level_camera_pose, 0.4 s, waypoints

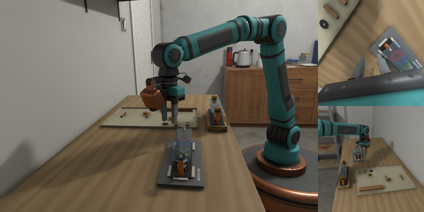R 26 264 751, 0 100 -1, 73 0 -68, 36. Camera 1160, -1 27 96, 100 5 0
R506566438500600499573500432036

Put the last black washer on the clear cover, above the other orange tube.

R503566481501600500574500432036
